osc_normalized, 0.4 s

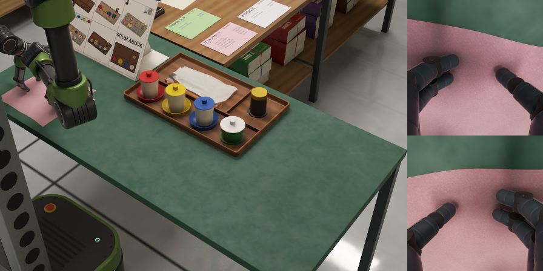R 255 45 797, 0 0 -100, -100 -1 0, 43, tips 0 -31 146, 12 31 147, -12 27 147. L 257 215 797, -1 0 -100, 100 8 -1, 44, tips 0 32 145, 12 -26 147, -12 -32 147. Base. Camera -777 -1380 2168, 58 45 -67, 61 -79 -1

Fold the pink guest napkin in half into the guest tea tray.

[0.007, -0.001, 0.002, 0.000, 0.000, 0.000, 0.63, 0.000, 0.017, -0.004, 0.000, 0.000, 0.000, 0.000, -0.031, 0.000, 0.000, 0.000, 0.000, 0.000, 0.000, 0.000, 0.36, 0.000, 0.000, 0.000, 0.000, 0.023, 0.001, 0.000, 0.000, 0.000, 0.000, 0.000, 0.000]
